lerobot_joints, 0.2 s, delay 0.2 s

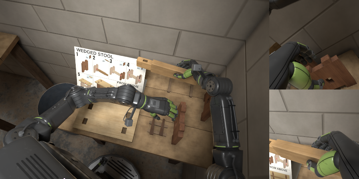R joints 87 33 -72 70 102 -55 31, 627 -65 363, -18 64 -75, 96 27 0, 21, tips 18 35 123, 23 70 125, 4 70 124, -12 82 122, -28 84 109. L joints 55 14 -53 108 53 -64 10, 447 -122 277, 13 -36 -92, -41 83 -39, 52, tips 15 -14 124, 21 -80 125, 4 -80 125, -12 -81 122, -27 -82 109. Torso joints 475. Base. Camera 176 -163 1036, 37 27 -89, 56 -83 -2
{"right_j1.pos": 87.5, "right_j2.pos": 33.0, "right_j3.pos": -71.6, "right_j4.pos": 70.1, "right_j5.pos": 102.4, "right_j6.pos": -55.4, "right_j7.pos": 30.8, "right_grip.pos": 21, "right_thumb_x.pos": 17.6, "right_thumb_y.pos": 34.5, "right_thumb_z.pos": 122.8, "right_index_x.pos": 23.4, "right_index_y.pos": 70.3, "right_index_z.pos": 125.1, "right_middle_x.pos": 4.2, "right_middle_y.pos": 69.8, "right_middle_z.pos": 123.8, "right_ring_x.pos": -12.5, "right_ring_y.pos": 81.6, "right_ring_z.pos": 121.8, "right_little_x.pos": -27.8, "right_little_y.pos": 83.8, "right_little_z.pos": 109.1, "left_j1.pos": 55.5, "left_j2.pos": 13.9, "left_j3.pos": -52.6, "left_j4.pos": 108.4, "left_j5.pos": 53.3, "left_j6.pos": -63.7, "left_j7.pos": 10.2, "left_grip.pos": 54, "left_thumb_x.pos": 15.0, "left_thumb_y.pos": -13.6, "left_thumb_z.pos": 124.3, "left_index_x.pos": 21.0, "left_index_y.pos": -79.9, "left_index_z.pos": 125.4, "left_middle_x.pos": 4.1, "left_middle_y.pos": -80.3, "left_middle_z.pos": 125.4, "left_ring_x.pos": -12.4, "left_ring_y.pos": -81.0, "left_ring_z.pos": 121.7, "left_little_x.pos": -27.2, "left_little_y.pos": -82.3, "left_little_z.pos": 109.0, "t1.pos": 474.9, "forward.pos": 0.0, "left.pos": 0.0, "turn_left.pos": 0.0}

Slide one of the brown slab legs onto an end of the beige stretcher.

{"right_j1.pos": 87.6, "right_j2.pos": 33.0, "right_j3.pos": -71.6, "right_j4.pos": 70.0, "right_j5.pos": 102.4, "right_j6.pos": -55.5, "right_j7.pos": 30.8, "right_grip.pos": 6, "right_thumb_x.pos": 18.7, "right_thumb_y.pos": 56.0, "right_thumb_z.pos": 113.9, "right_index_x.pos": 22.8, "right_index_y.pos": 60.4, "right_index_z.pos": 122.2, "right_middle_x.pos": 3.8, "right_middle_y.pos": 60.6, "right_middle_z.pos": 120.1, "right_ring_x.pos": -12.5, "right_ring_y.pos": 81.4, "right_ring_z.pos": 121.8, "right_little_x.pos": -27.8, "right_little_y.pos": 83.8, "right_little_z.pos": 109.1, "left_j1.pos": 55.4, "left_j2.pos": 13.9, "left_j3.pos": -52.6, "left_j4.pos": 108.4, "left_j5.pos": 53.3, "left_j6.pos": -63.7, "left_j7.pos": 10.2, "left_grip.pos": 54, "left_thumb_x.pos": 15.2, "left_thumb_y.pos": -13.2, "left_thumb_z.pos": 124.3, "left_index_x.pos": 21.0, "left_index_y.pos": -80.1, "left_index_z.pos": 125.4, "left_middle_x.pos": 4.1, "left_middle_y.pos": -79.6, "left_middle_z.pos": 125.4, "left_ring_x.pos": -12.5, "left_ring_y.pos": -81.1, "left_ring_z.pos": 121.7, "left_little_x.pos": -27.2, "left_little_y.pos": -82.4, "left_little_z.pos": 108.9, "t1.pos": 474.9, "forward.pos": -3.0, "left.pos": 18.4, "turn_left.pos": -6.6}
